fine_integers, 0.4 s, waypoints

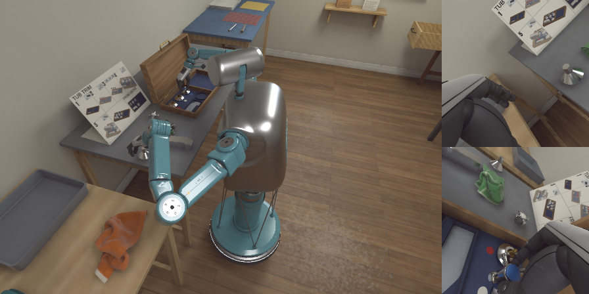R 497 -450 916, 0 1 -100, 58 82 1, 11, tips 15 28 124, 15 64 125, 7 45 63. L 442 239 1022, 0 0 -100, -98 21 0, 96, tips 15 12 123, 21 -106 124, 4 -106 125. Base. Camera -1 936 1824, 13 -71 -69, -98 -20 1
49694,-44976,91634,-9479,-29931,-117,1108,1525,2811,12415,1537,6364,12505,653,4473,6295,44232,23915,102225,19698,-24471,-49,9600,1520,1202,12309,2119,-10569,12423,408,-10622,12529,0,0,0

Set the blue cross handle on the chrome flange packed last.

52099,-53407,91698,-12571,-28852,-54,0,1635,4361,12014,1762,4917,12017,651,4480,6292,44237,23938,102262,19696,-24472,-47,9600,1520,1202,12309,2119,-10569,12423,408,-10622,12529,3,5,-2
